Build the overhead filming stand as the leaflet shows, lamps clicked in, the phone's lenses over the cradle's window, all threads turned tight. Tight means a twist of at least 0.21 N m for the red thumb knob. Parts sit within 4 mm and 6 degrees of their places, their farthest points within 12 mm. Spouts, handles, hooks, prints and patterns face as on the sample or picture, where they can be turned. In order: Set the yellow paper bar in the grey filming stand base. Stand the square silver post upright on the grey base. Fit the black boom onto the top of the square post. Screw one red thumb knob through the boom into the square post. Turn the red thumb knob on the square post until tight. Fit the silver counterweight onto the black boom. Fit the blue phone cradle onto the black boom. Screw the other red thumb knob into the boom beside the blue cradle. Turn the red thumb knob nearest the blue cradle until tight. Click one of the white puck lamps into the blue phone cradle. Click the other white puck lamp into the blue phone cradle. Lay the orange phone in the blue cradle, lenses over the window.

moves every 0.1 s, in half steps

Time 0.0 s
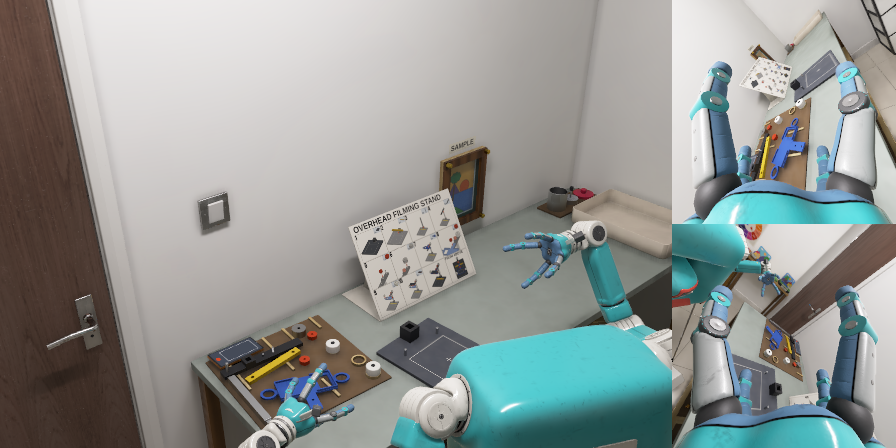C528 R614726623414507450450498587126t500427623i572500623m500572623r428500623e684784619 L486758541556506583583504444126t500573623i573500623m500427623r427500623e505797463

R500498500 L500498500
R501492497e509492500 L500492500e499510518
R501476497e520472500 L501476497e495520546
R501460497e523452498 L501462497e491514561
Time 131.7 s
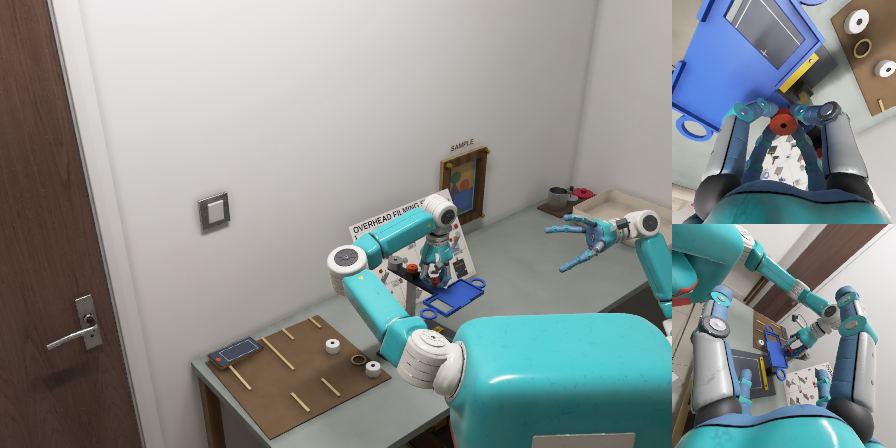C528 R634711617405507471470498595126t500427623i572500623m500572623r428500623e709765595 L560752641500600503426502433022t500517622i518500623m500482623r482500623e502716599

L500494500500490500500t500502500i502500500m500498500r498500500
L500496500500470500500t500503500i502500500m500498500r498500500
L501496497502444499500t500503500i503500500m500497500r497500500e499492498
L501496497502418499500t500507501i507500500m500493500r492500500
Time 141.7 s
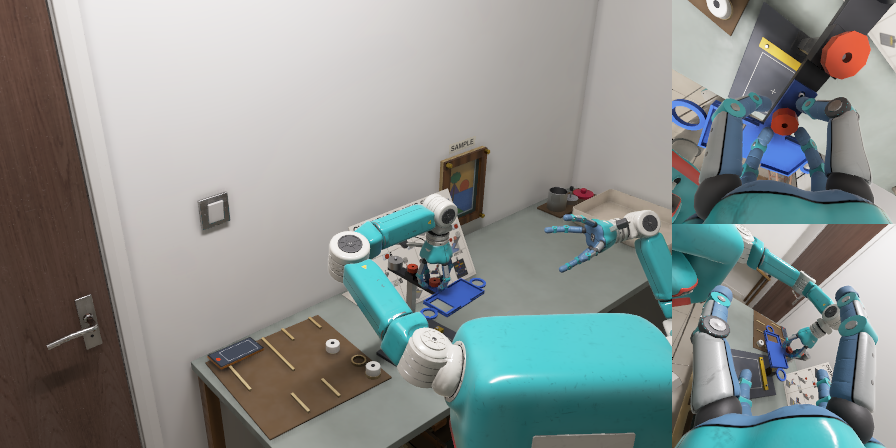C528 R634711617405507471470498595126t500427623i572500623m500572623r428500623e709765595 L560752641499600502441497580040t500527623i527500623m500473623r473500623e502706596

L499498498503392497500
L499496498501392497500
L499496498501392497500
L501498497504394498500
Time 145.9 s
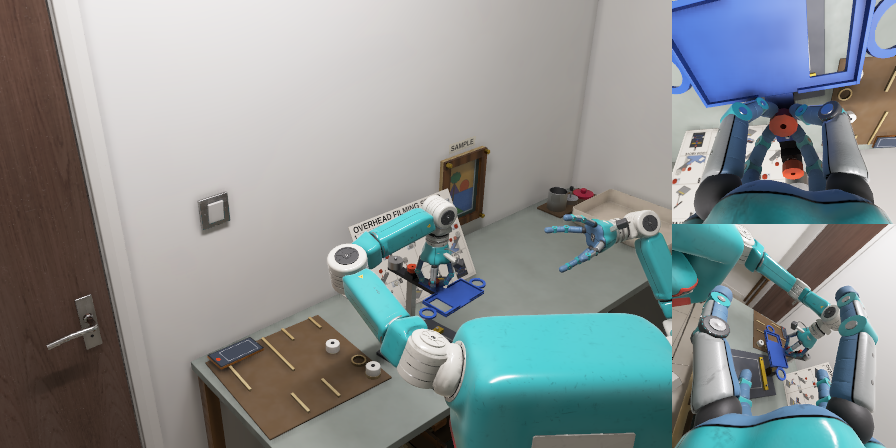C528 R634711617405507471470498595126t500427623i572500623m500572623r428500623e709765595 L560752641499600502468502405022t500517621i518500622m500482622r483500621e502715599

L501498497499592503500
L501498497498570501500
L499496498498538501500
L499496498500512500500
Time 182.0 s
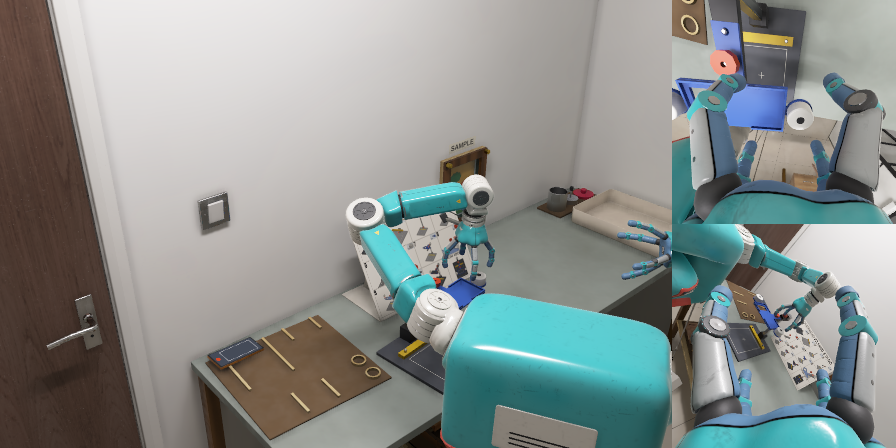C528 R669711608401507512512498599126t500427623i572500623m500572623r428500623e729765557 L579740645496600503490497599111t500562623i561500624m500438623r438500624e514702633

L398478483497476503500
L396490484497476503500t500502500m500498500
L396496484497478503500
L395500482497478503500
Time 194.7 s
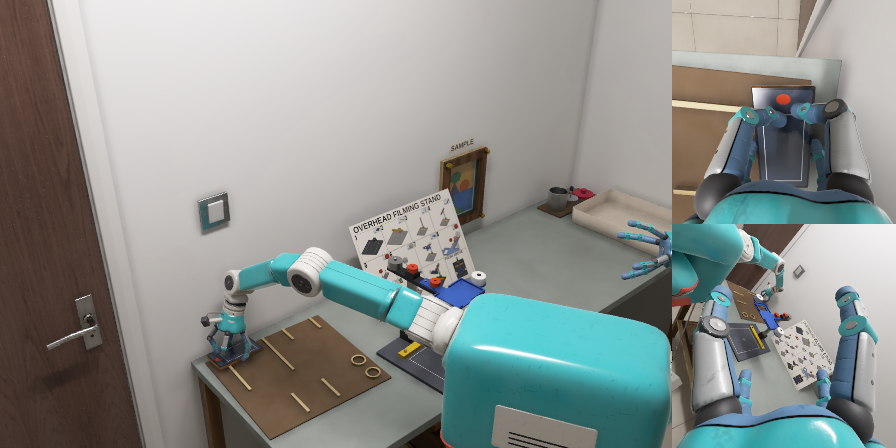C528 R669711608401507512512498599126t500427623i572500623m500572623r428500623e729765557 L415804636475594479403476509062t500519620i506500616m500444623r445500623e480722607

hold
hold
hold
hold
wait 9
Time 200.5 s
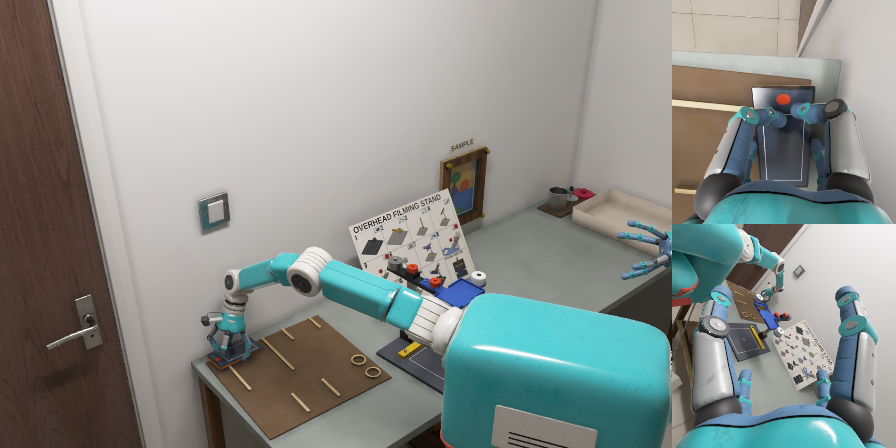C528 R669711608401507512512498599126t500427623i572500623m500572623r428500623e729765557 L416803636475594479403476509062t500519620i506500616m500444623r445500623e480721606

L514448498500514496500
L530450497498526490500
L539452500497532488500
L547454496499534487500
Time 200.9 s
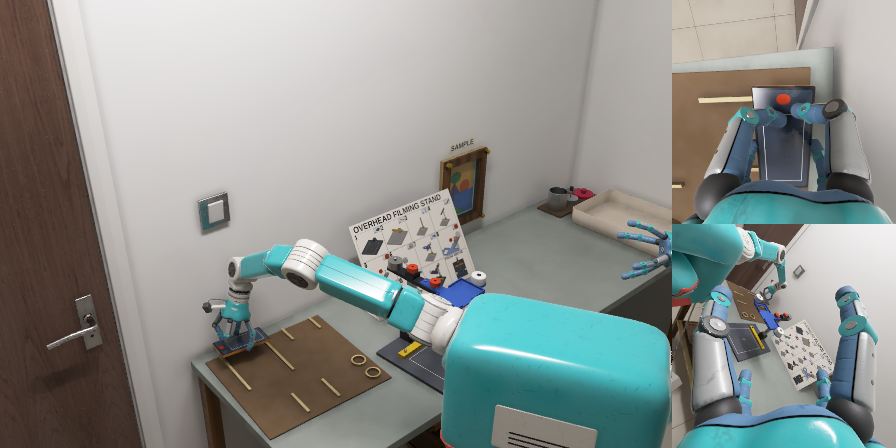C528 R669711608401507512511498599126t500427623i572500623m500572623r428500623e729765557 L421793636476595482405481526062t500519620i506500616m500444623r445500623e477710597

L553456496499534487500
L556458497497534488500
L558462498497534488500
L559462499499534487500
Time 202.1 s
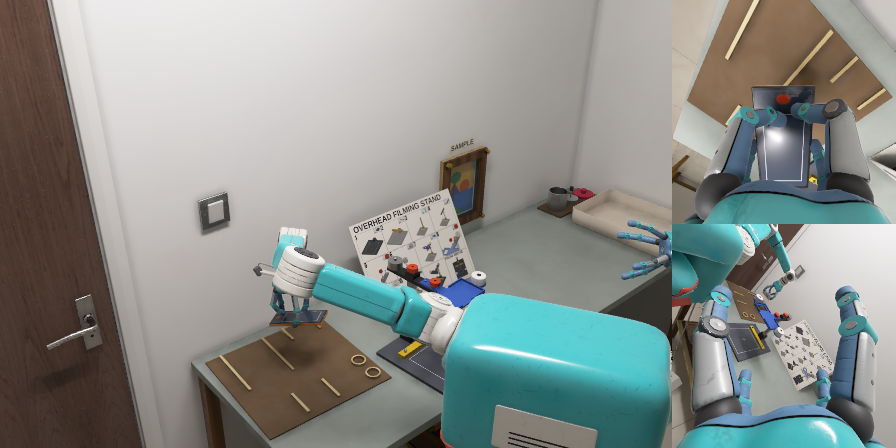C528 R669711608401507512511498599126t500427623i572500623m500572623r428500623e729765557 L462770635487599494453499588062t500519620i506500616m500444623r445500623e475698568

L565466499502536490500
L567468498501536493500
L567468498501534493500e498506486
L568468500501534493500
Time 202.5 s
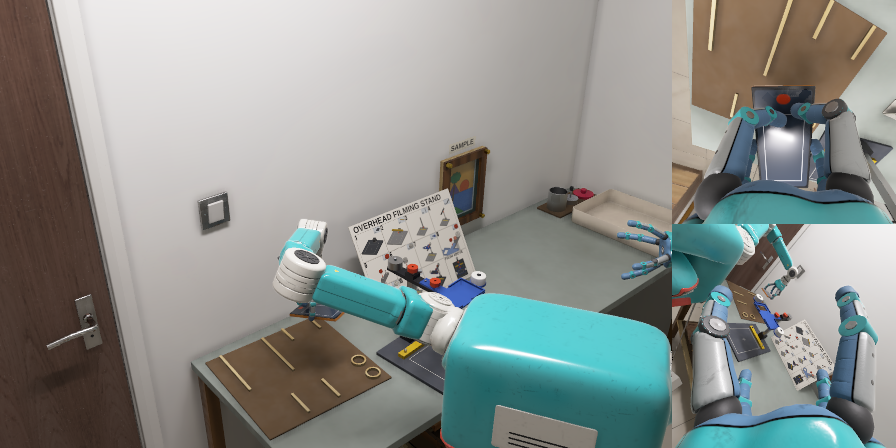C528 R669711608401507512512498599126t500427623i572500623m500572623r428500623e729765557 L477763635491600499479499598062t500519620i506500616m500444623r445500623e475698564

L567468498503536492500
L569470497504536494500
L570470499504536494500
L570470499502536495500
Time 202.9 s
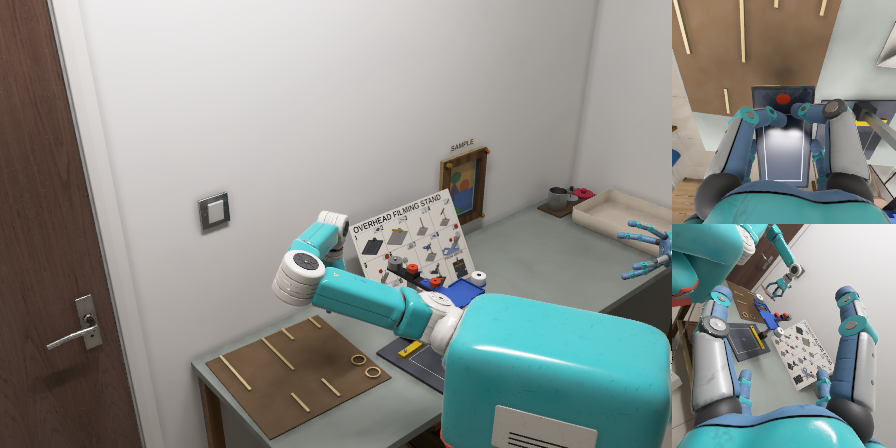C528 R669711607401507512512498599126t500427623i572500623m500572623r428500623e729765557 L492757635496600504506497600062t500519620i506500616m500444623r445500623e475698563

L572470498503536497500e495510513
L573470497505536496500e494512516
L573472497505536496500e497508521
L572472498505536496500e499506527
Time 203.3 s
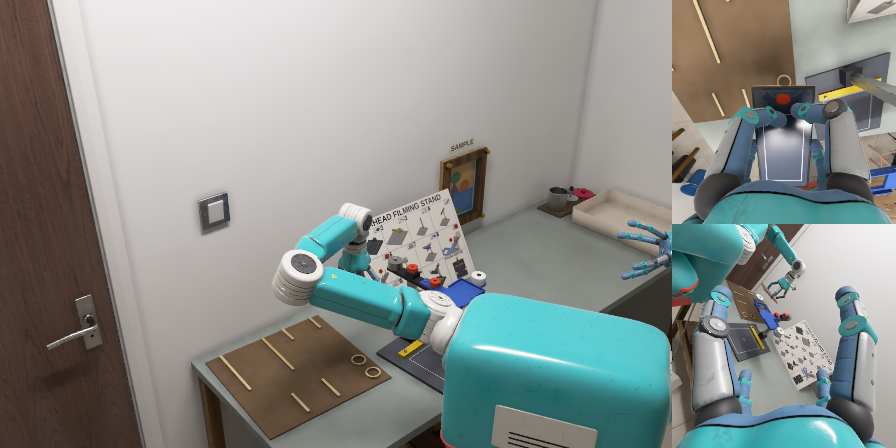C528 R669711607401507512512498599126t500427623i572500623m500572623r428500623e729765557 L508751635499600508534493594062t500519620i506500616m500444623r445500623e474700567

L572472500505536496500
L574472499505536498500
L576474498505536498500
L576474498505536498500
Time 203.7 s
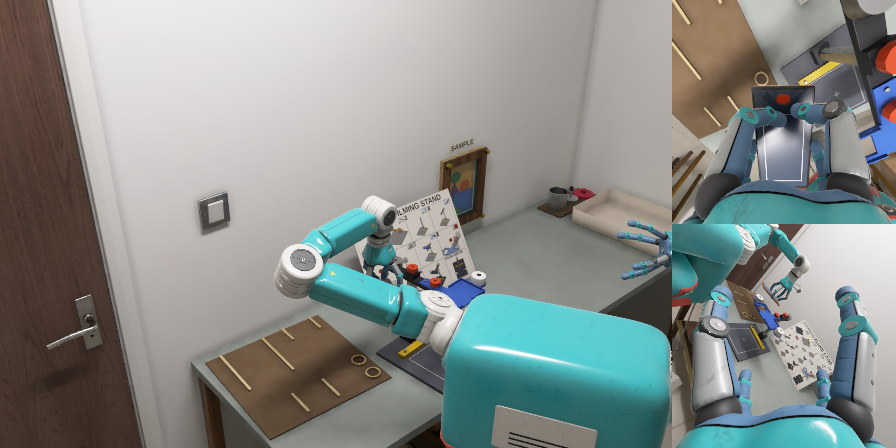C528 R669711608401507512512498599126t500427623i572500623m500572623r428500623e729765557 L525746634503599512558488581062t500519620i506500616m500444623r445500623e475701575

L576474498506536499500
L576476498506536499500
L576478498506536499500
L576478498508536498500
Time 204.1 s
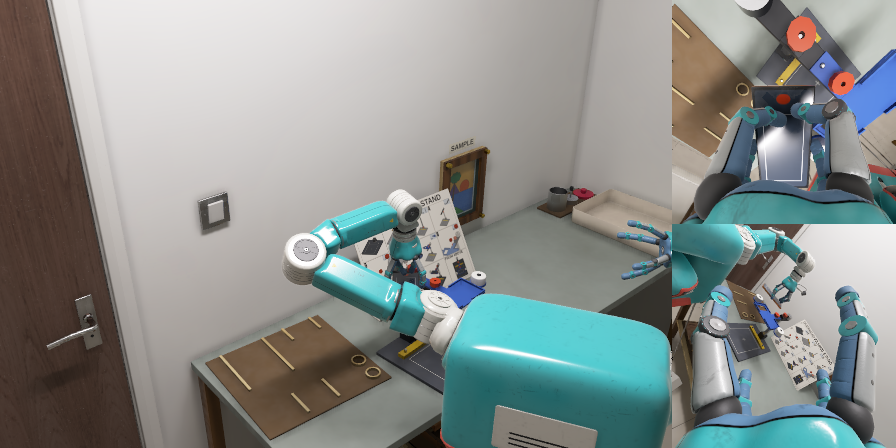C528 R669711608401507512512498599126t500427623i572500623m500572623r428500623e729765557 L542741634507599516578485560062t500519620i506500616m500444623r445500623e477701589

L574482499509534500500
L576486498509534500500
L575490496507536501500
L573494497508536503500
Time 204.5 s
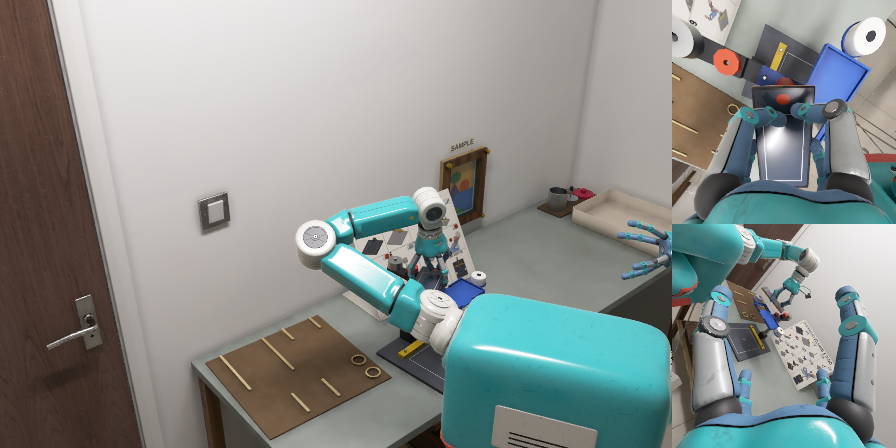C528 R669711608401507512512498599126t500427623i572500623m500572623r428500623e729765557 L559739634511597520592482536062t500519620i506500616m500444623r445500623e485701605

L568500500510534502500e544498561
L565504499510534502500e542496553
L557510496510534502500
L547514496510530502500
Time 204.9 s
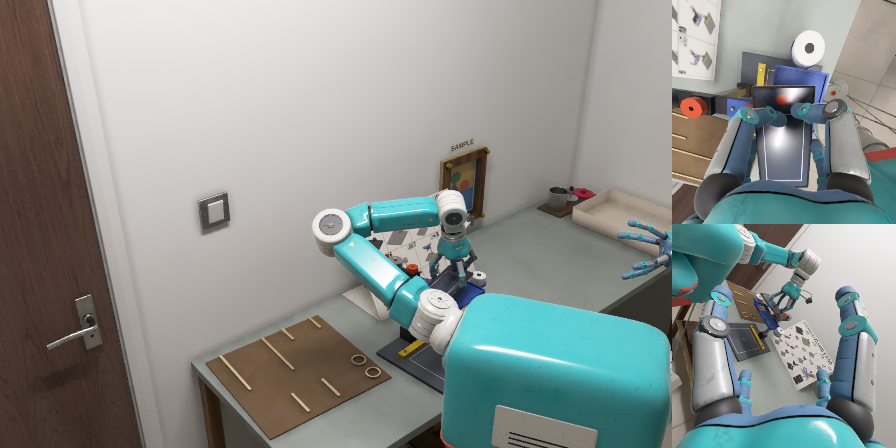C528 R669711608401507512512498599126t500427623i572500623m500572623r428500623e729765557 L574741634515596524598482510062t500519620i506500616m500444623r445500623e494701618

L532514498507524501500
L519510498505516502500
L508504498503508501500
hold
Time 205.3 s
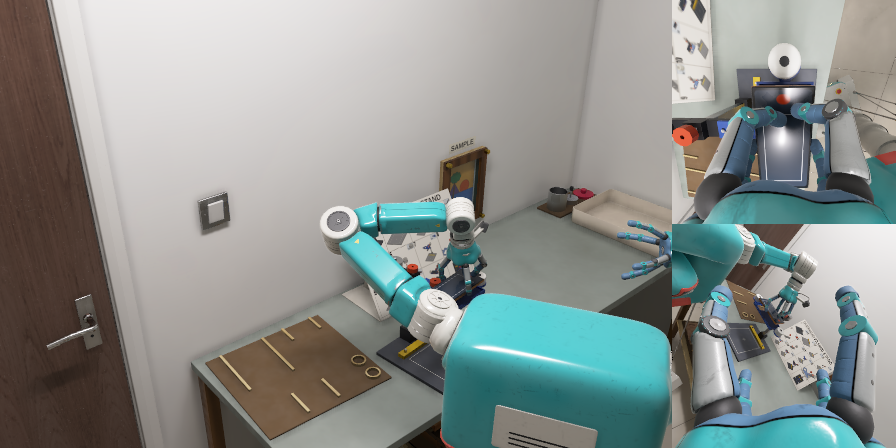C528 R669711608401507512512498599126t500427623i572500623m500572623r428500623e729765557 L579744634517595526599483496062t500519620i506500616m500444623r445500623e498702622

L499496498
hold
hold
hold
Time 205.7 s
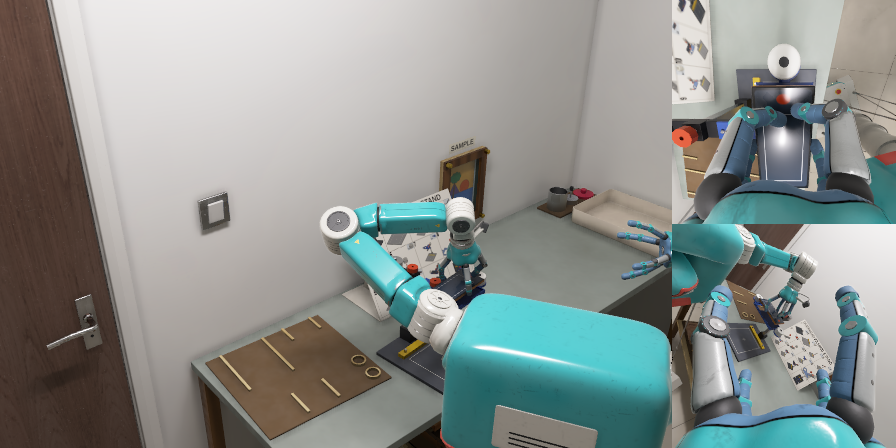C528 R669711608401507512512498599126t500427623i572500623m500572623r428500623e729765557 L579744635517595526598483496062t500519620i506500616m500444623r445500623e498702622

hold
hold
hold
hold
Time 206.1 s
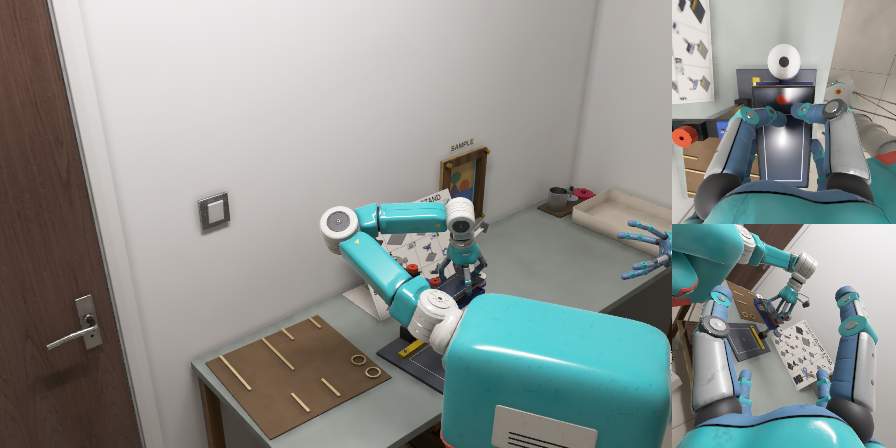C528 R669711608401507512512498599126t500427623i572500623m500572623r428500623e729765557 L579744635517595526598483496062t500519620i506500616m500444623r445500623e498702622

hold
hold
hold
hold
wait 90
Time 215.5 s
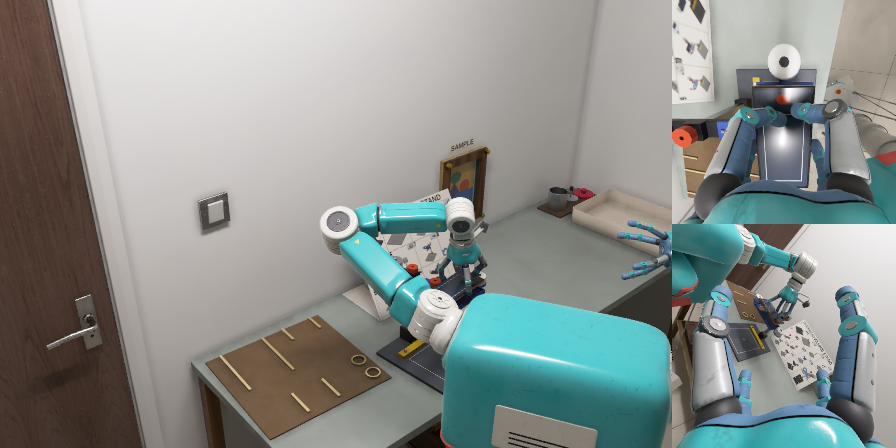C528 R669711608401507512512498599126t500427623i572500623m500572623r428500623e729765557 L579744635517595526598483496062t500519620i506500616m500444623r445500623e498702622

L499502498496502495500
L497508499491502489500
L496512500492500486500
L497514499495500489500
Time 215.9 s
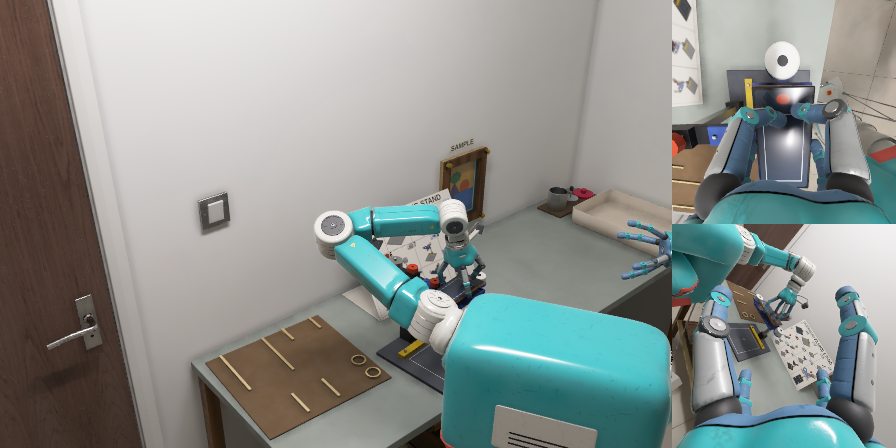C528 R669711608401507512512498599126t500427623i572500623m500572623r428500623e729765557 L579746635525595521597475496062t500519620i506500616m500444623r445500623e494704619

L499512498498500495500
L499510498499500498500
L497506497
L493500494498500501500
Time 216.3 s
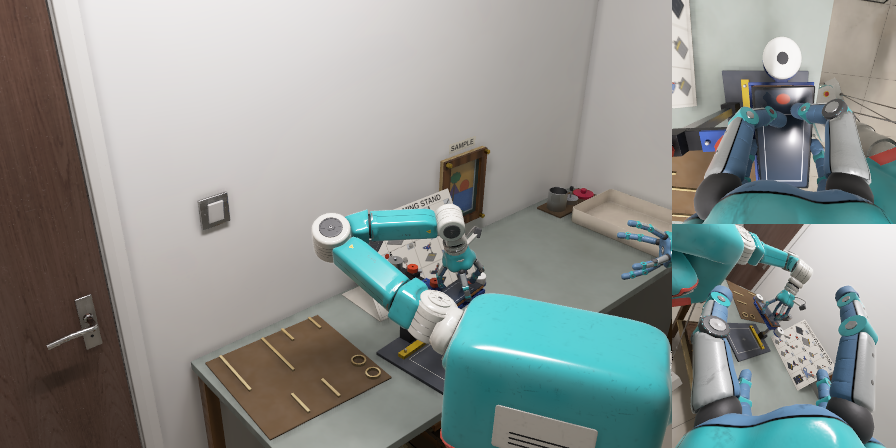C528 R669711608401507512512498599126t500427623i572500623m500572623r428500623e729765557 L578749635527594520596474497062t500519620i506500616m500444623r445500623e492705618

L496498495497500503500
L499500498494502507500
L499500503
L500498504499500503500
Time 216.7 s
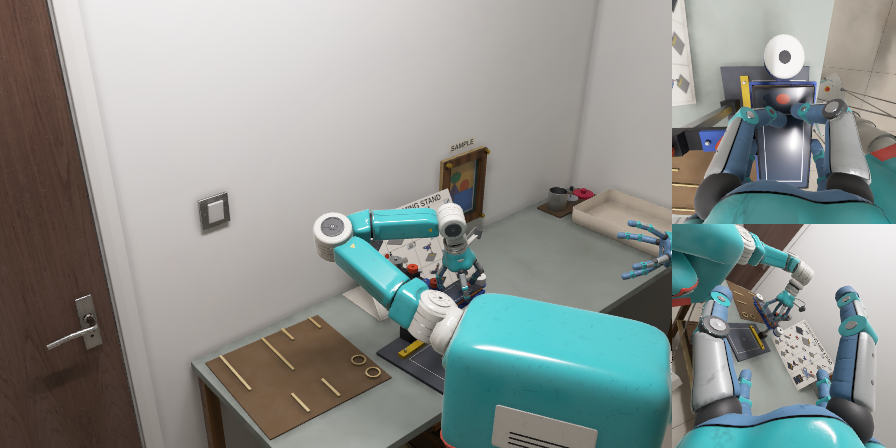C528 R669711608401507512512498599126t500427623i572500623m500572623r428500623e729765557 L578750635524596518597476496062t500519620i506500616m500444623r445500623e493705619

L500500500507498506500
L503502497514500511500
L503502497509500509500
hold
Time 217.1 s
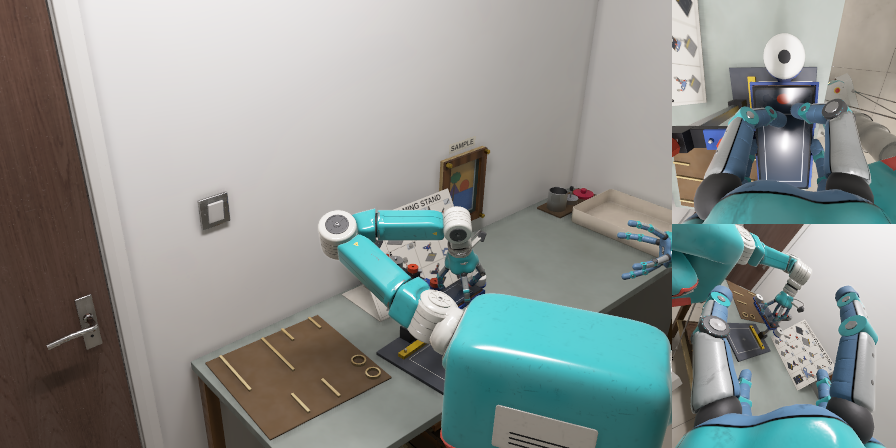C528 R669711608401507512512498599126t500427623i572500623m500572623r428500623e729765557 L578751635518595524598482496062t500519620i506500616m500444623r444500623e496705622

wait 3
L499496498
Lt500504501i505500503m500515500r516500500
Lt500520505i526500509m500506501r506500501
Lt500535504i549500508m500496500r496500500
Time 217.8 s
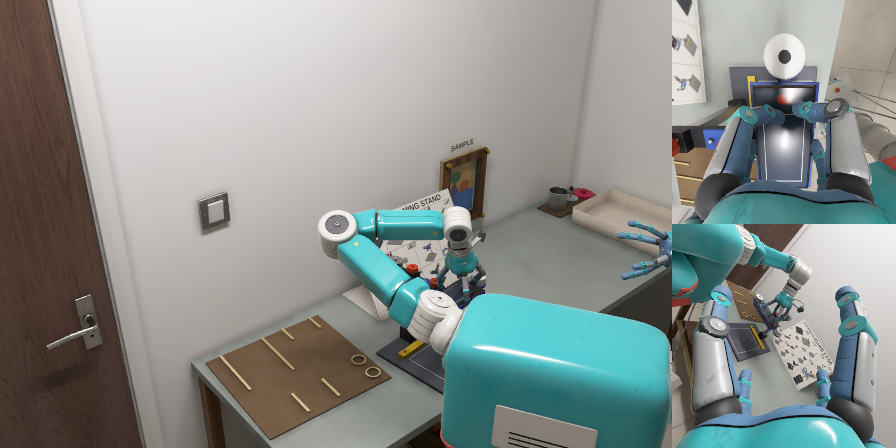C528 R669711608401507512512498599126t500427623i572500623m500572623r428500623e729765557 L578751635518595523598482496068t500525621i512500620m500444623r444500623e496705622

Lt500537502i552500504m500492500r492500500
Lt500527499i537500498m500492499r493500499
Lr495500499
Lt500505499m500498500r498500500
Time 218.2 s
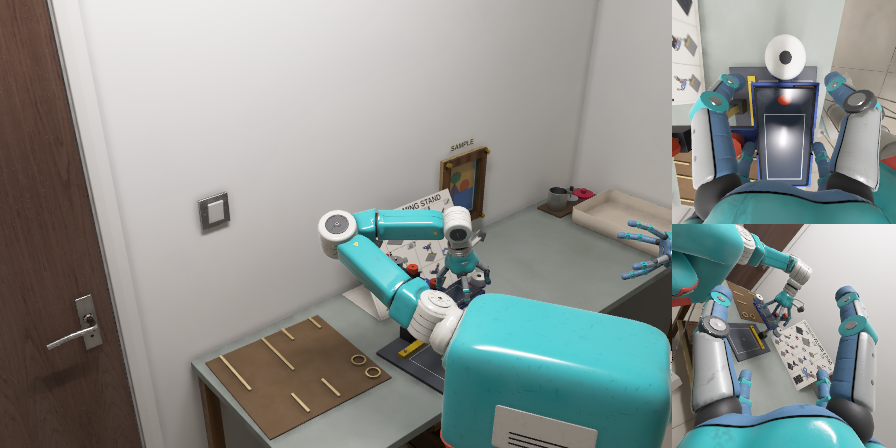C528 R669711608401507512512498599126t500427623i572500623m500572623r428500623e729765557 L578751635518596523598482496113t500563624i561500624m500436623r436500623e496705622

Li503500499
hold
Lr501500500
hold
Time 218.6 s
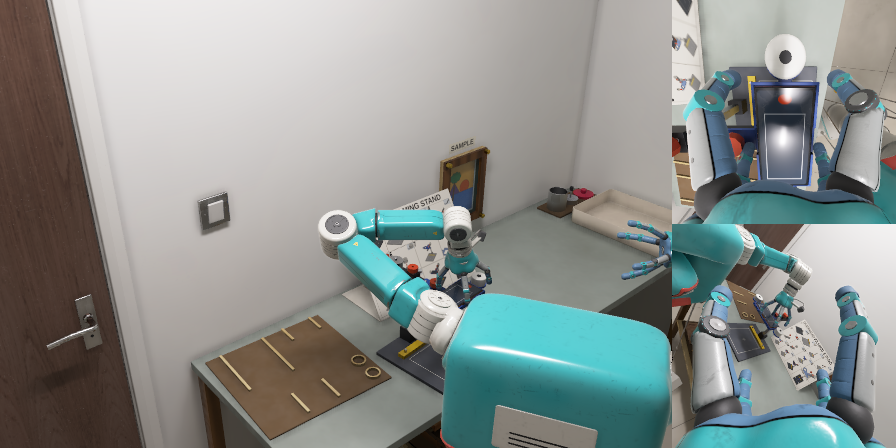C528 R669711608401507512512498599126t500427623i572500623m500572623r428500623e729765557 L578751635518596523598482496115t500564623i563500623m500436623r436500623e496705622

hold
hold
hold
hold
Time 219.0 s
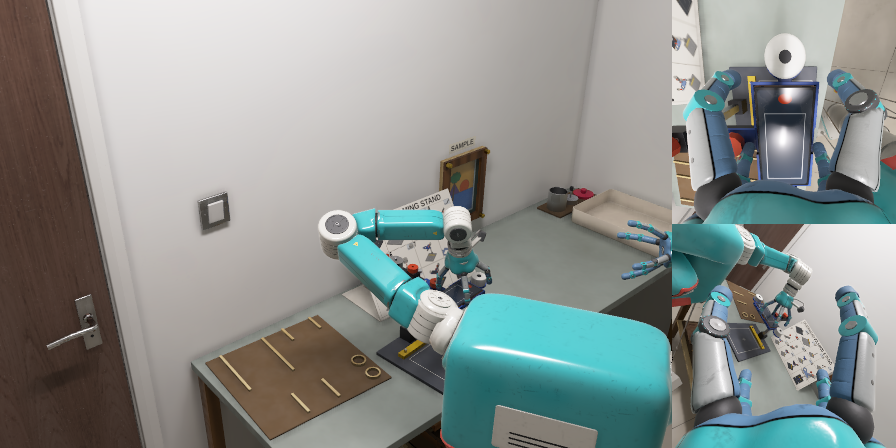C528 R669711608401507512512498599126t500427623i572500623m500572623r428500623e729765557 L578751635518596523598482496115t500564623i563500623m500436623r436500623e496705622

hold
hold
hold
hold
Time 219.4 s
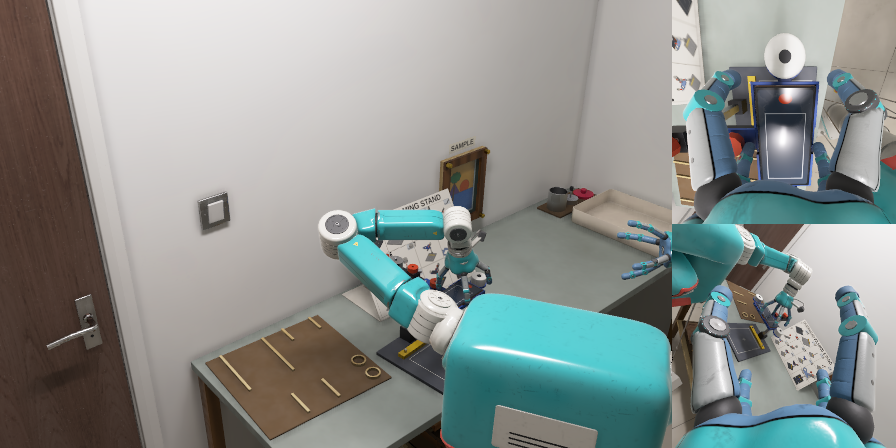C528 R669711608401507512512498599126t500427623i572500623m500572623r428500623e729765557 L578751635518596523598482496115t500564623i563500623m500436623r436500623e496705622

hold
hold
hold
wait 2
L501492497
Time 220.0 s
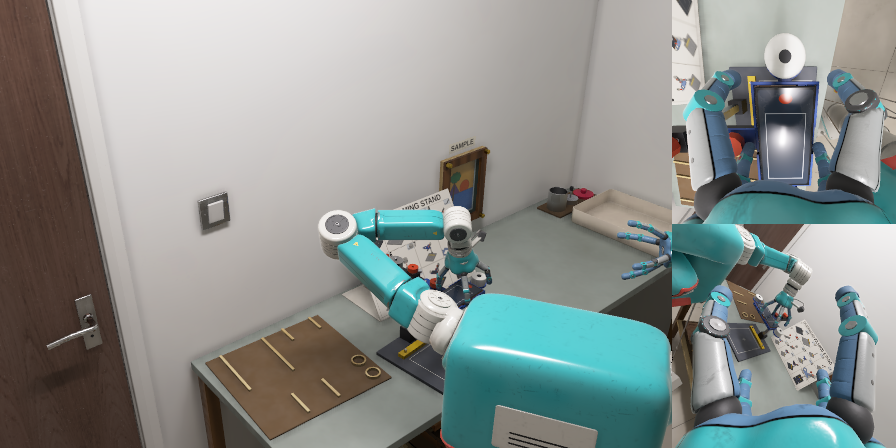C528 R669711608401507512512498599126t500427623i572500623m500572623r428500623e729765557 L578751635518596523598482496115t500564623i563500623m500436623r436500623e496705622

L502484495
L501470497
L501456497
L499438498
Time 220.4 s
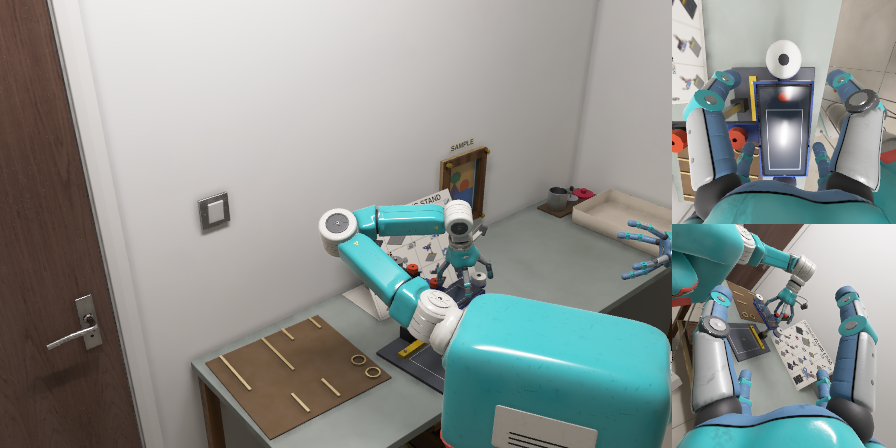C528 R669711608401507512512498599126t500427623i572500623m500572623r428500623e729765557 L579745634518596523598482496115t500564623i563500623m500436623r436500623e497703622

L500426500
L500420500e512472497
L499424498
L499444498
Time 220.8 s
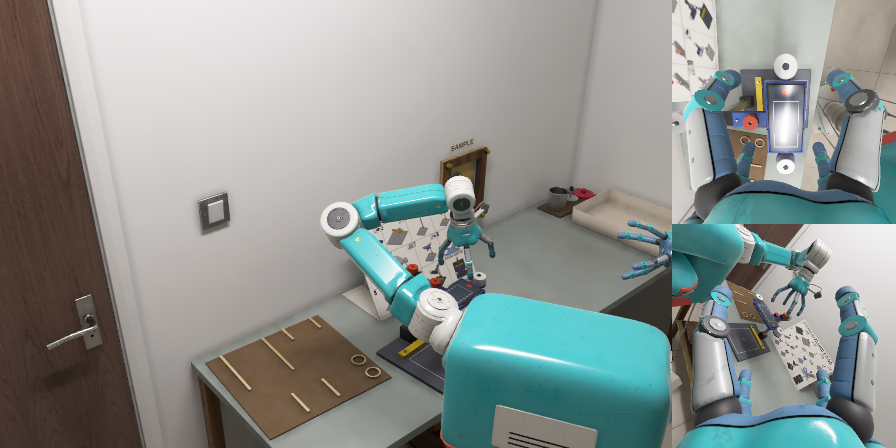C528 R669711608401507512512498599126t500427623i572500623m500572623r428500623e729765557 L579729634518596523598482496115t500564623i563500623m500436623r436500623e499698621

L499464498
L499480498
hold
hold
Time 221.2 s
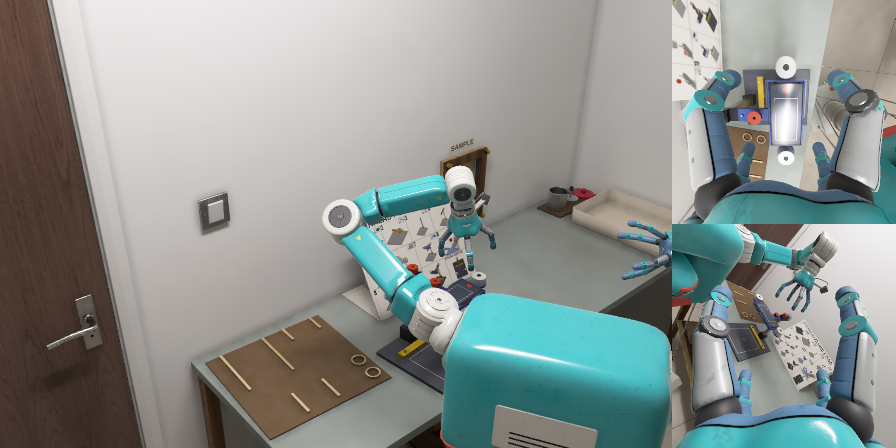C528 R669711608401507512512498599126t500427623i572500623m500572623r428500623e729765557 L578724634518596523598482495115t500564623i563500623m500436623r436500623e500697622

hold
hold
hold
hold
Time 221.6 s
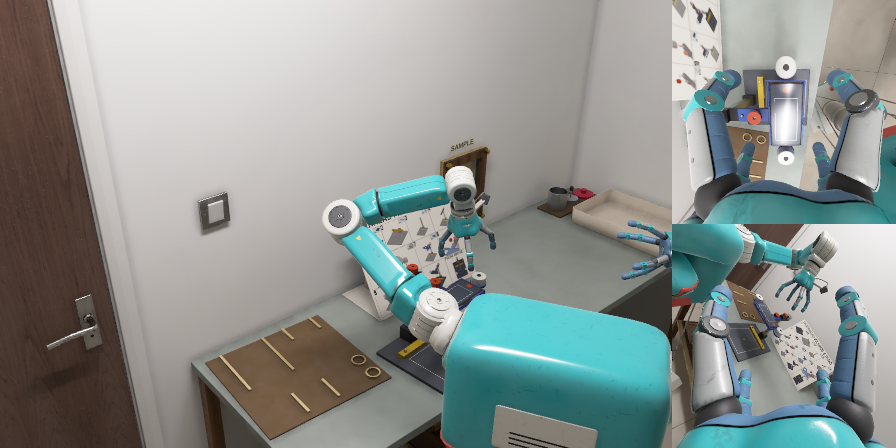C528 R669711608401507512512498599126t500427623i572500623m500572623r428500623e729765557 L578724634518596523598482495115t500564623i563500623m500436623r436500623e500697622

hold
hold
hold
hold
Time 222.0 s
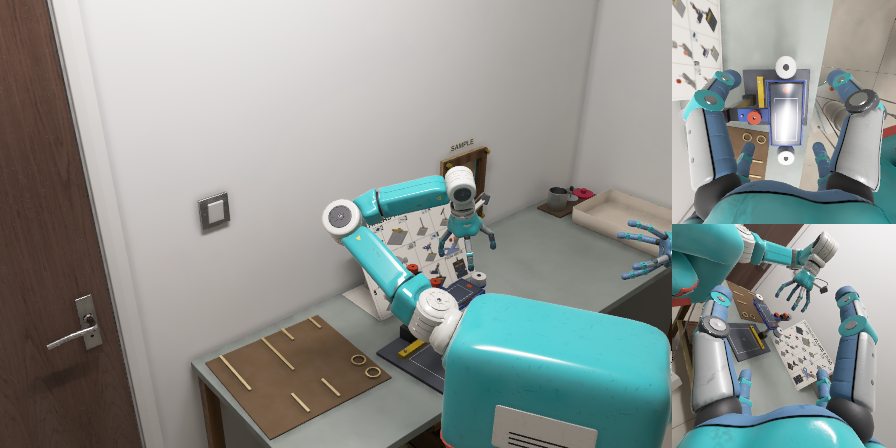C528 R669711608401507512512498599126t500427623i572500623m500572623r428500623e729765557 L578724634518596523598482495115t500564623i563500623m500436623r436500623e500697622

done
